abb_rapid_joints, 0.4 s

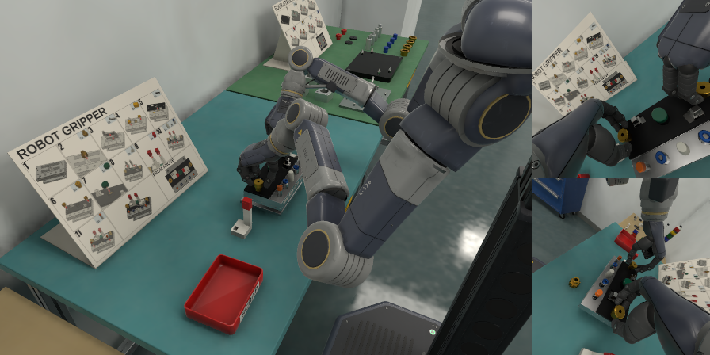R joints -5 28 4 79 36 -103 -78, 472 -83 100, 0 0 -100, 1 100 0, 23, tips 14 28 124, 24 67 125, 6 66 125, -10 42 56, -22 42 51. L joints 38 36 -86 103 5 -83 58, 472 78 101, 0 0 -100, -100 -5 0, 24, tips 14 -27 124, 24 -65 126, 6 -66 126, -10 -43 56, -22 -42 51. Torso joints 674. Base. Camera 125 748 701, 35 -71 -62, -90 -44 1
T_ROB_R: MoveAbsJ [-4.5,28.0,3.8,79.4,36.1,-103.1,-78.2], vmax, fine, tool0;
T_ROB_R: g_MoveTo 23.5;
T_ROB_R: Set_thumb [13.6,28.1,123.9];
T_ROB_R: Set_index [23.9,66.9,125.2];
T_ROB_R: Set_middle [5.7,66.3,125.2];
T_ROB_R: Set_ring [-10.0,42.3,56.3];
T_ROB_R: Set_little [-21.7,41.5,51.4];
T_ROB_L: MoveAbsJ [38.2,35.7,-86.2,102.6,5.3,-82.6,57.5], vmax, fine, tool0;
T_ROB_L: g_MoveTo 24.2;
T_ROB_L: Set_thumb [14.0,-26.5,124.3];
T_ROB_L: Set_index [24.5,-65.4,125.5];
T_ROB_L: Set_middle [6.2,-66.1,126.0];
T_ROB_L: Set_ring [-10.3,-43.1,56.1];
T_ROB_L: Set_little [-22.0,-41.7,50.6];
Set_torso [673.5];
Set_base [0.0,0.0,0.0];

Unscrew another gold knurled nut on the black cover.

T_ROB_R: MoveAbsJ [-12.9,12.9,6.7,99.2,19.4,-81.2,-33.2], vmax, fine, tool0;
T_ROB_R: g_MoveTo 23.9;
T_ROB_R: Set_thumb [13.8,27.5,123.9];
T_ROB_R: Set_index [23.9,65.9,125.2];
T_ROB_R: Set_middle [5.7,65.7,124.9];
T_ROB_R: Set_ring [-10.4,41.8,56.7];
T_ROB_R: Set_little [-21.3,41.5,51.5];
T_ROB_L: MoveAbsJ [50.2,51.8,-94.8,98.2,48.1,-54.9,5.9], vmax, fine, tool0;
T_ROB_L: g_MoveTo 26.1;
T_ROB_L: Set_thumb [14.0,-26.5,123.3];
T_ROB_L: Set_index [24.5,-67.9,125.5];
T_ROB_L: Set_middle [6.2,-67.7,126.0];
T_ROB_L: Set_ring [-10.3,-42.1,57.1];
T_ROB_L: Set_little [-21.5,-41.3,51.2];
Set_base [0.0,-0.1,0.0];
